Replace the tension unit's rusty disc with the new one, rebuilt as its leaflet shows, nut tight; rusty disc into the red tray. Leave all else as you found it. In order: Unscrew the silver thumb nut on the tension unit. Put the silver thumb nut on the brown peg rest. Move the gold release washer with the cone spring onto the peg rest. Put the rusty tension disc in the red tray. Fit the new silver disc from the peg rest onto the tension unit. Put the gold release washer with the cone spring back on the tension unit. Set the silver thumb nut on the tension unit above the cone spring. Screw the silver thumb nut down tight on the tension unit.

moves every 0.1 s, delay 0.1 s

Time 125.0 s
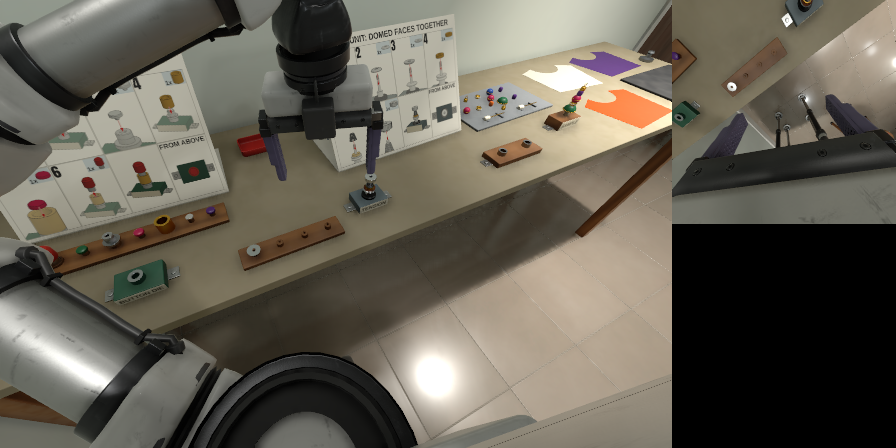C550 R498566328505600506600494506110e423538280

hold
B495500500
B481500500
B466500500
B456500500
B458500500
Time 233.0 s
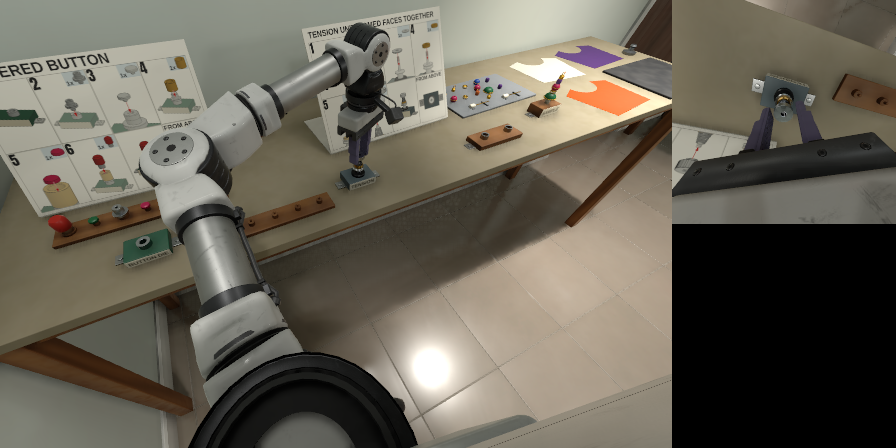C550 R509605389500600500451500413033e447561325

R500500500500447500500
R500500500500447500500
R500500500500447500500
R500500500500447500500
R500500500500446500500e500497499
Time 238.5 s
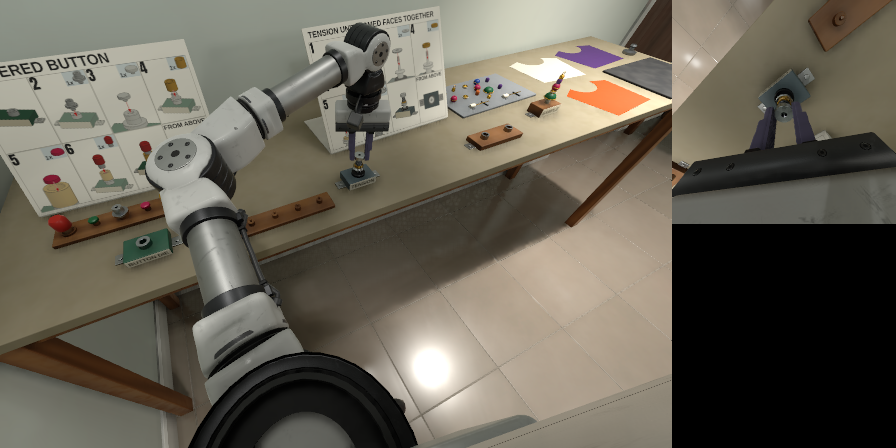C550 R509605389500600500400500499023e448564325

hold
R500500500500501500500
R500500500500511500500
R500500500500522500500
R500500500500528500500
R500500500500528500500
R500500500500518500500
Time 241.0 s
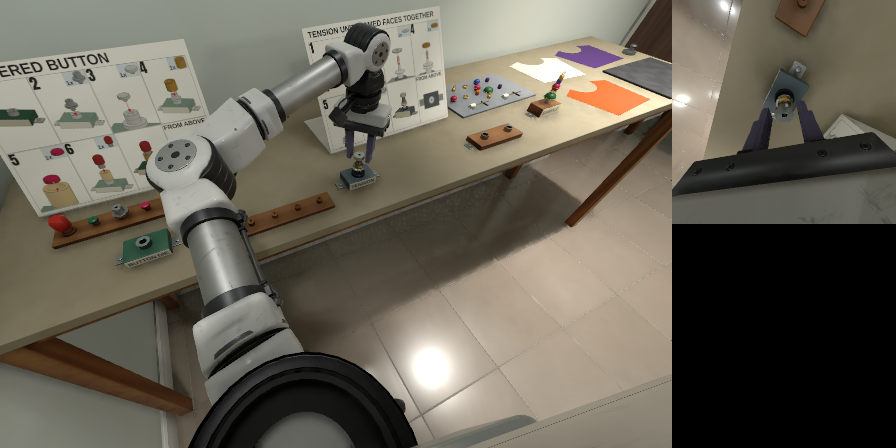C550 R509605389500600500408500540042e448564325

R500478500502500500515e501480497
R500474498505500499500e495484494
R499476496509500499500e488487490
R499483494514500498500e480493486
R499488492517500498500
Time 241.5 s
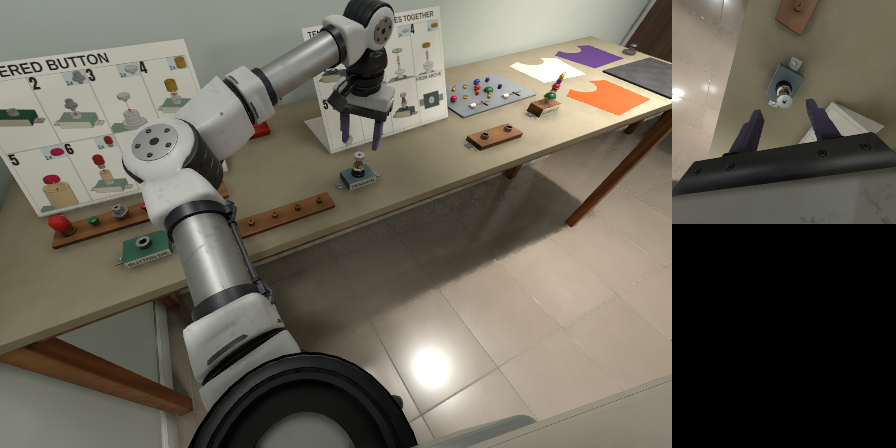C550 R509593388501600510408497539060e446557323

R499489492518499498500
R499489492518500498500
R499489492518500498500
R499489492517500497500
R499488492516500497500
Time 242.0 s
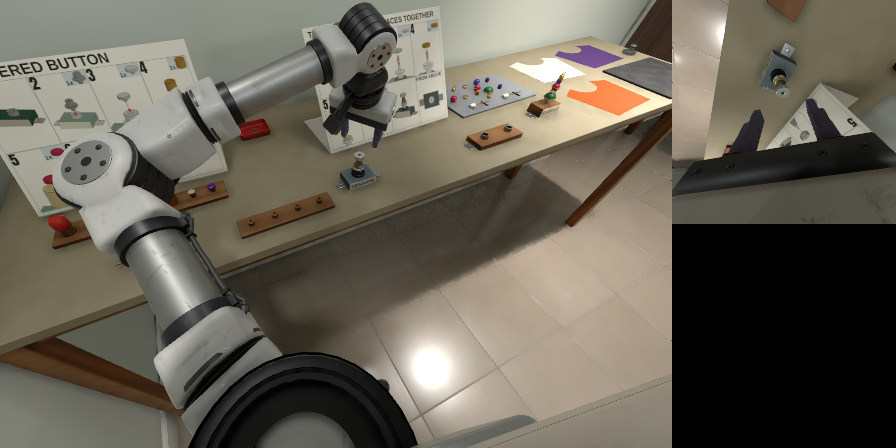C550 R508587383504591542408488536060e433555313

R499490493513500498500
R499493495510500499500
R500497498506500500500
hold
R500500500
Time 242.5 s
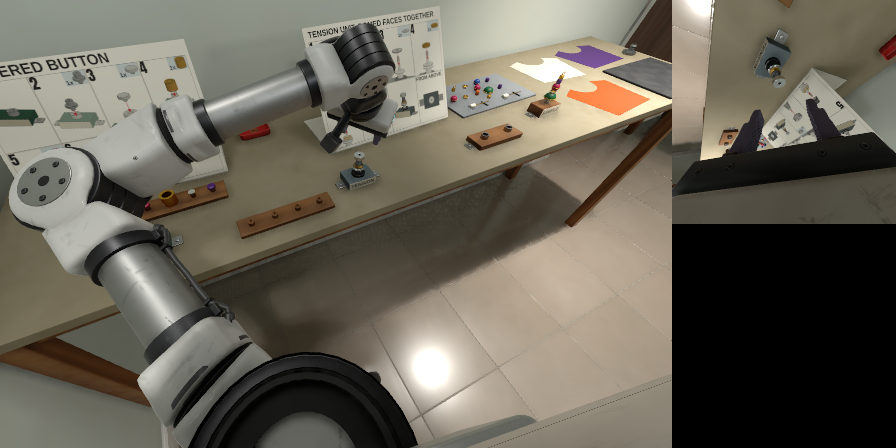C550 R508583381507581559407483534060e426556306

hold
hold
hold
hold
hold
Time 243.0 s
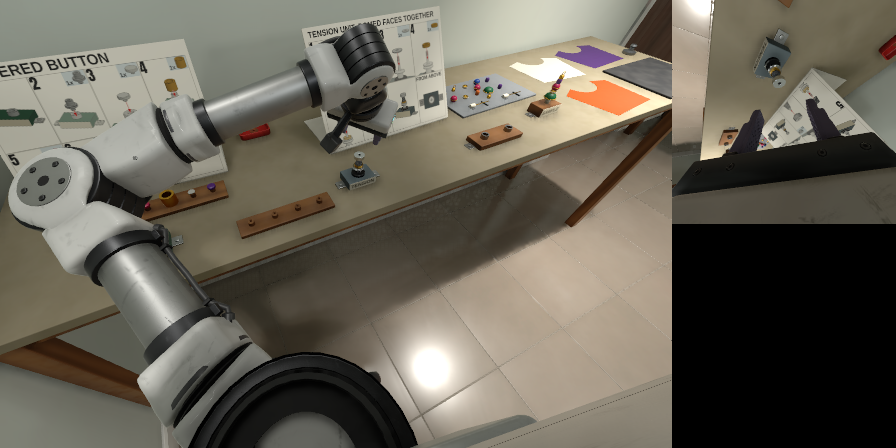C550 R508583381506581558407483534060e426556306

hold
hold
hold
hold
hold
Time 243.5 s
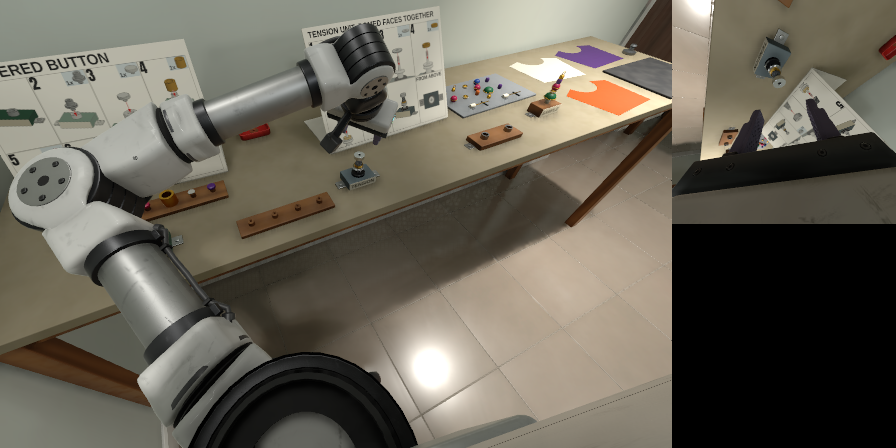C550 R508583381506581558407483534060e426556306

done
